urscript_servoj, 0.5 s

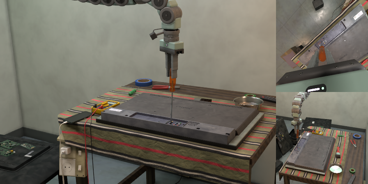R joints 41 22 -23 5 164 31 120, 737 -72 1026, 0 0 -100, -88 47 1, 25. Torso joints 494. Base. Camera 1484 -1513 1438, -52 81 -29, 85 53 -4
servoj([0.7157, 0.3917, -0.4004, 0.0835, 2.8657, 0.5413, 2.0904])
rq_move(197)
set_torso([0.494])
set_base([0.000, 0.000, 0.0000])

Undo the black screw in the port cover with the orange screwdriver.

servoj([0.6722, 0.3851, -0.3729, 0.0890, 2.8668, 0.5397, 2.0786])
rq_move(211)
